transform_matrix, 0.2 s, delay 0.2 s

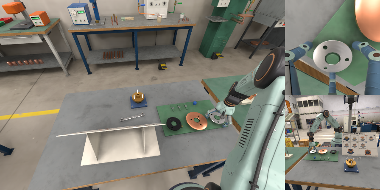R 370 -360 891, 0 0 -100, 98 19 0, 103, tips 0 -60 147, 52 30 147, -52 30 147. Base. Camera 49 195 1551, 67 -13 -73, -18 -98 0
matrix: -0.190 0.982 0.000 0.370 0.982 0.190 -0.003 -0.360 -0.003 0.000 -1.000 0.891; gripper: 0.103; thumb: 0.000 -0.060 0.147; index: 0.052 0.030 0.147; middle: -0.052 0.030 0.147
base: 0.000 0.000 0.000

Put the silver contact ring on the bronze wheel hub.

matrix: -0.190 0.982 0.001 0.370 0.982 0.190 -0.004 -0.361 -0.004 0.000 -1.000 0.891; gripper: 0.092; thumb: 0.000 -0.053 0.147; index: 0.048 0.028 0.147; middle: -0.047 0.028 0.147
